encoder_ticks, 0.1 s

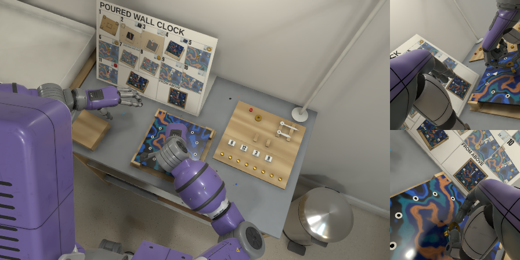R joints 57 33 -51 117 21 -81 45, 479 -73 53, 0 0 -100, 97 24 0, 6, tips 17 33 106, 18 62 108, 6 45 64, -10 43 57. L joints 107 60 -104 111 86 -14 -8, 512 100 139, 21 -31 -93, -53 76 -37, 96, tips 15 9 124, 21 -102 125, 4 -102 125, -12 -103 122. Torso joints 439. Base. Camera 152 -238 1033, 37 11 -92, 28 -96 0
2695,2428,1467,3381,2287,1130,2555,6,17,33,106,18,62,108,6,45,64,-10,43,57,3269,2731,869,3310,3028,1892,1954,96,15,9,124,21,-102,125,4,-102,125,-12,-103,122,439,0,0,2048

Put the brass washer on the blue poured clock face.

2683,2426,1462,3367,2274,1149,2555,0,17,37,105,18,58,106,6,45,64,-10,43,57,3269,2731,869,3310,3028,1892,1954,96,15,8,124,21,-102,126,4,-102,125,-12,-103,122,439,0,0,2048
